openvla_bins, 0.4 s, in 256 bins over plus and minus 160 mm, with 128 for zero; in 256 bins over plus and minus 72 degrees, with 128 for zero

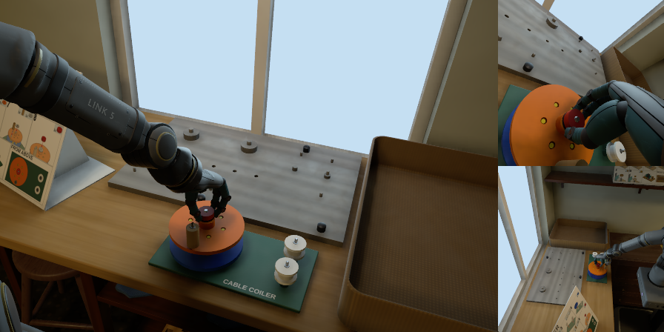R -77 85 777, -5 83 56, 77 -33 55, 20, tips 13 23 104, 20 57 105, 4 55 105. Base. Camera 613, 4 -82 -56

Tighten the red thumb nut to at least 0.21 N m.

128 128 128 127 154 146 12 129 133 124 128 125 127 128 125 126 128 128 128
